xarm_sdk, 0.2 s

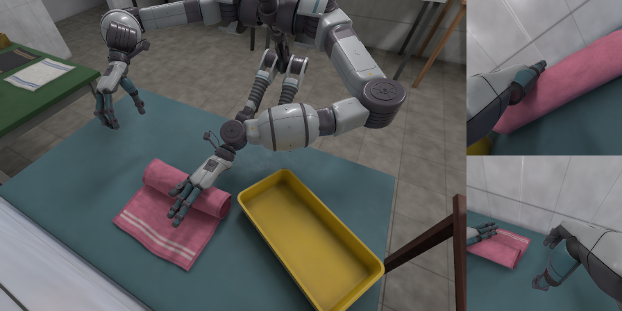R 828 -188 178, 19 34 -92, 98 0 20, 92, tips 21 2 153, 30 114 155, 6 114 155. L 919 127 2, 47 -1 -88, -88 -1 -47, 33, tips 72 -128 92, 37 -174 124, 6 -190 126. Base. Camera 1173 422 676, -55 -34 -76, -49 87 -3
right.set_servo_cartesian([827.7, -188.0, 177.7, 167.5, -19.5, 94.1])
right.set_gripper_position(659)
right.move_thumb(21.2, 1.5, 153.3)
right.move_index(30.1, 113.9, 154.6)
right.move_middle(5.6, 114.3, 154.5)
left.set_servo_cartesian([919.1, 126.7, 1.8, -151.7, -0.6, -90.0])
left.set_gripper_position(238)
left.move_thumb(72.1, -128.3, 91.7)
left.move_index(37.5, -174.1, 123.7)
left.move_middle(6.3, -189.8, 125.6)
base.move(0.0, 0.0, 0.0)

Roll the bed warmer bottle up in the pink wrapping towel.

right.set_servo_cartesian([828.9, -187.9, 176.9, 167.5, -19.6, 94.1])
right.set_gripper_position(658)
right.move_thumb(21.3, 1.6, 153.3)
right.move_index(30.1, 114.4, 154.6)
right.move_middle(5.7, 114.6, 154.6)
left.set_servo_cartesian([978.2, 127.5, -4.3, -151.6, 0.0, -89.9])
left.set_gripper_position(234)
left.move_thumb(72.2, -127.2, 94.0)
left.move_index(37.5, -173.3, 123.5)
left.move_middle(6.1, -189.4, 126.2)
base.move(-0.1, -0.1, 0.0)
